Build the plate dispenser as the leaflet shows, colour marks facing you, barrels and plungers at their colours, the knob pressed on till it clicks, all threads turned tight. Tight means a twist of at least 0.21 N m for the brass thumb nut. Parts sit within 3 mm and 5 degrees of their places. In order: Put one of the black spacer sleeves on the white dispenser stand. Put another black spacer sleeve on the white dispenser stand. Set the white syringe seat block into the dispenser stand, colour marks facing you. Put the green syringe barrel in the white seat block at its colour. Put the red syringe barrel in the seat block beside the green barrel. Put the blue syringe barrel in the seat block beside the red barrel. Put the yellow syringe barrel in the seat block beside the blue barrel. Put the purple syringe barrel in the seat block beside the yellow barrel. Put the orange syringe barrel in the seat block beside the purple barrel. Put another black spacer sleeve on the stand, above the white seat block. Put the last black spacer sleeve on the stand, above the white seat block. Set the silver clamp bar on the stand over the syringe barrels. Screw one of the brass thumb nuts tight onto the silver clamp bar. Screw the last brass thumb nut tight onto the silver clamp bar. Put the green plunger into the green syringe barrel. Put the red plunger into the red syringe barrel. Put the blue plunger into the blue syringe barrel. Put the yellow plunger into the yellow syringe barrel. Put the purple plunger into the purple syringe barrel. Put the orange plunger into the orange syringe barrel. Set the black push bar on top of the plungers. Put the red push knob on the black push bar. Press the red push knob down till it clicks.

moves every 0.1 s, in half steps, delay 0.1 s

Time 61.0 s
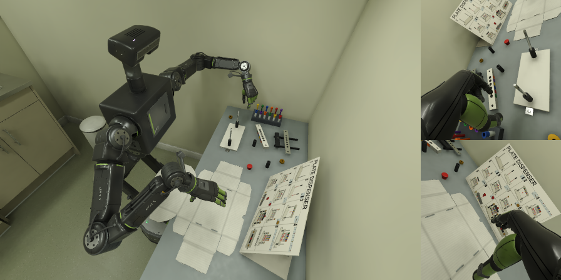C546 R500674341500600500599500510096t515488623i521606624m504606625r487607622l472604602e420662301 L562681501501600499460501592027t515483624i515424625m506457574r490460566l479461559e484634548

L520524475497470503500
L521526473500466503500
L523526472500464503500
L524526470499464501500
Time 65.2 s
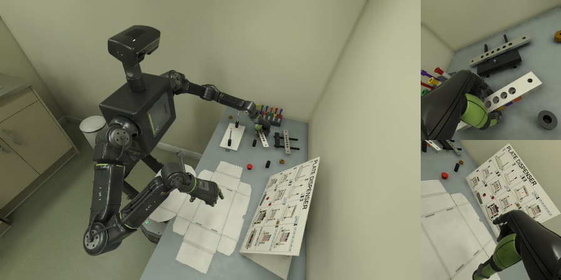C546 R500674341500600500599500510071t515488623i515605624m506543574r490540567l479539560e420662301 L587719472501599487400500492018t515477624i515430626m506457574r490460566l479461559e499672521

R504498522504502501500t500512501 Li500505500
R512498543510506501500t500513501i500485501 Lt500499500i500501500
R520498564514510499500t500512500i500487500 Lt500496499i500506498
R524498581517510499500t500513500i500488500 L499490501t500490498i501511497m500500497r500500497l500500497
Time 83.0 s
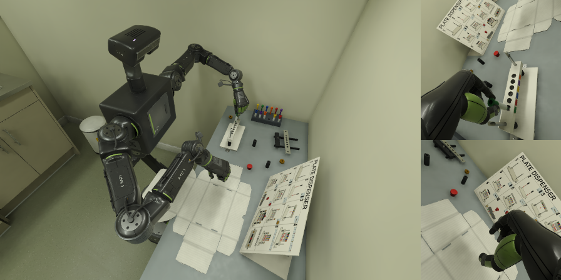C546 R513680370499600500600501502027t515517624i515576625m506543574r490540566l479539559e450639302 L545684483501600499466501594002t516466624i516441626m507456567r490459560l478460554e479621550

hold
L494496497497500494500
L494498497494500489500t501495498i500505498
L494502500t501494498i500506498
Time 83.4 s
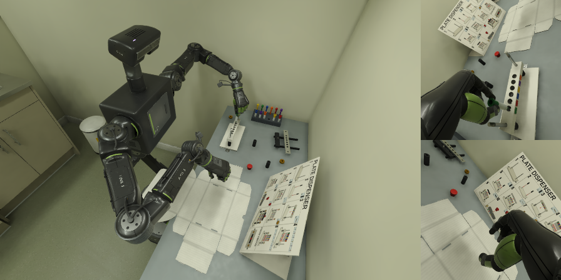C546 R513680370499600500600501502027t515517624i515576625m506543574r490540566l479539559e450639302 L545684483505600497466505594002t516466624i516442626m507456567r490459560l478460554e478617550

L496510499
L499516499r500499499
L497518500
L497516500
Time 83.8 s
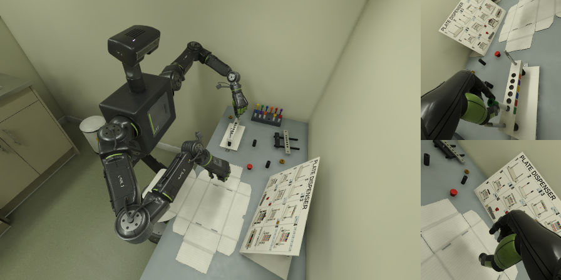C546 R513680370499600500600501502027t515517624i515576625m506543574r490540566l479539559e450639302 L545688483505600497466505594002t516466624i516442625m507456567r490458559l478460554e478618550

L497512497
L497510497
L497508500
hold
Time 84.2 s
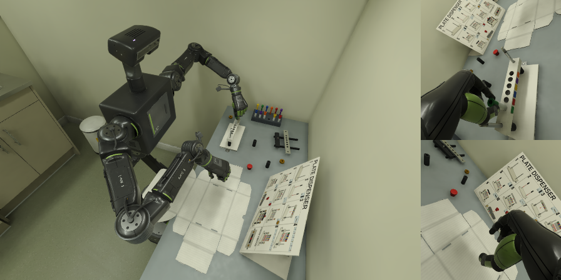C546 R513680370499600500600501502027t515517624i515576625m506543574r490540566l479539559e450639302 L545690483505600497466505594002t516466624i516442625m507456567r490458559l478460554e479620550

hold
hold
L497504497
L497510497
L499510499
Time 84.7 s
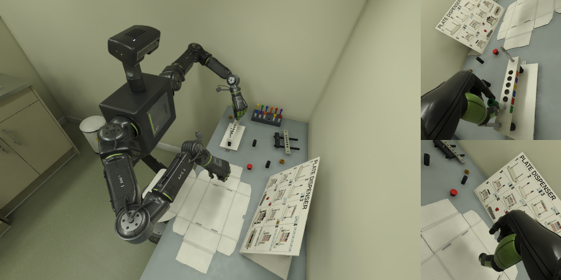C546 R513680370499600500600501502027t515517624i515576625m506543574r490540566l479539559e450639302 L545692483505600497466505594002t516466624i516442625m507456567r490458559l478460554e479621550

L497506500
L497504500
hold
hold
L497498497t501496499i501504499m500500499
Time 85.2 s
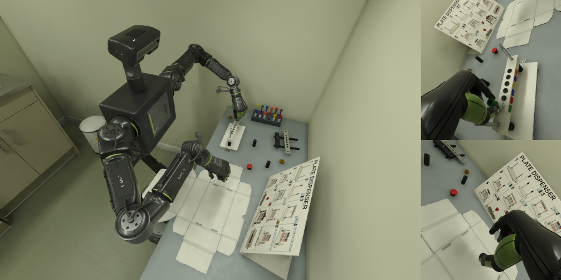C546 R513680370499600500600501502027t515517624i515576625m506543574r490540566l479539559e450639302 L545693483505600497466505594002t516466624i516442625m507456567r490458559l478460554e479621550

L497496497t500499500i500501500m500500499
Lt500501500i500499500m500500501
L497496500t500503500i499497500m500500501
L497496500t500505500i499495500
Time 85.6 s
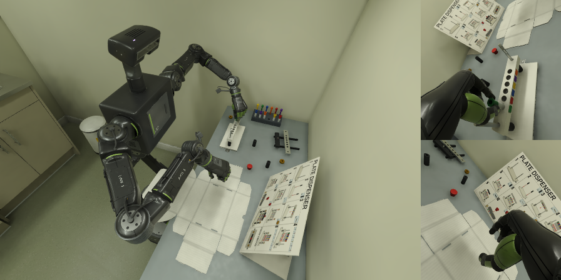C546 R513680370499600500600501502027t515517624i515576625m506543574r490540566l479539559e450639302 L545693483505600497466505594004t516468624i516440626m507456568r490458559l478460554e479621550

L499492499t500508500i499491500m500500502r500501503l500500502
L499478499t500505500m500501504r500501505l501502503
L499464499500498497500i500496500m499501505
L503448500501488499500r500501503l501501503
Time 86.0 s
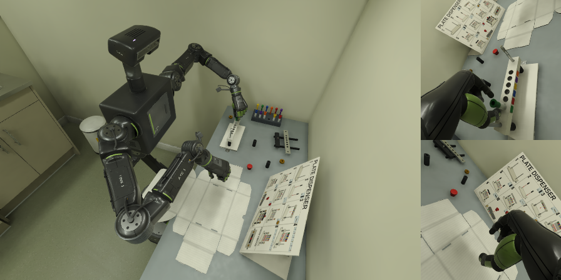C546 R513680370499600500600501502027t515517624i515576625m506543574r490540566l479539559e450639302 L545688483506600497464505593014t515474624i515432626m506457572r490459564l479462557e478619550

L511440502500476500500r500500502
L530452506499470501500m500500502r500500502
L547470510500466503500l500500501
L559490513501464501500
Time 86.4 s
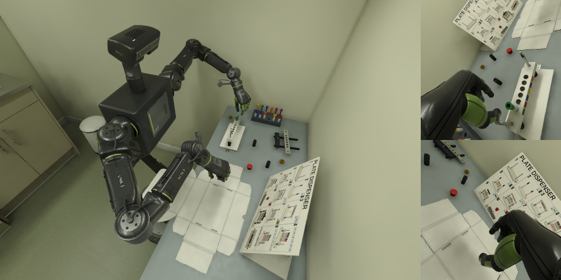C546 R513680369499600500600501502027t515517624i515576625m506543574r490540566l479539559e450639302 L553679485505600498443504582014t515474624i515432626m506457574r490459566l479461559e478616550

L563504514500464500500
L563512514500464500500l500499501
L562514515500464500500
L562514515500464500500
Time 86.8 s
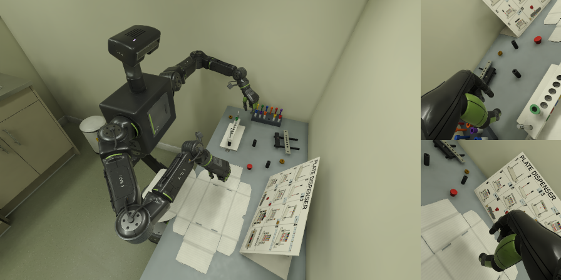C546 R513680370499600500600501502027t515517624i515576625m506543574r490540566l479539559e450639302 L566682489504600499425504566014t515474624i515432626m506457574r490459566l479461560e484636548

L562512512501464501500
L560514511501464501500
L562514512501464499500
L563514514501464499500
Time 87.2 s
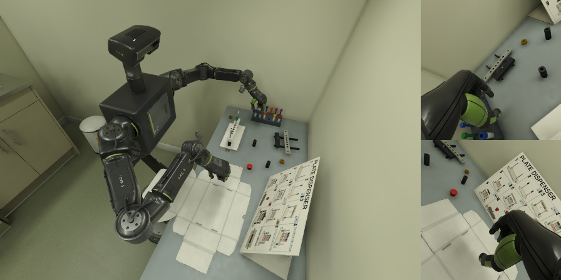C546 R513680370499600500600501502027t515517624i515576625m506543574r490540566l479539559e450639302 L580685492503600500410503543014t515474624i515432626m506457574r490459566l479461560e492650540

L562514515500464500500
L560514514500464500500
L560514514501464501500
L562514512500466500500
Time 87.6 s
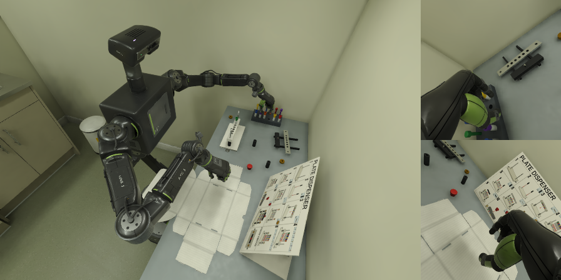C546 R513680370499600500600501502027t515517624i515576625m506543574r490540566l479539559e450639302 L596690496501600500401501513014t515474624i515432626m506457574r490459566l479461560e501656531

L563514514501464499500
L562514515501464499500
L562512515500464500500
L562514515500464500500
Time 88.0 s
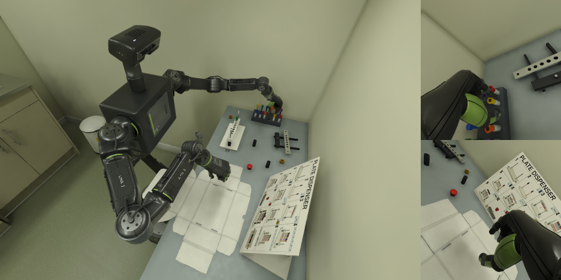C546 R513680370499600500600501502027t515517624i515576625m506543574r490540566l479539559e450639302 L610694500500600499401500485014t515474624i515432626m506457574r490459566l479461560e511658518

L560512514501466499500
L549510512501472499500
L536504508501480499500
L519500506501488499500
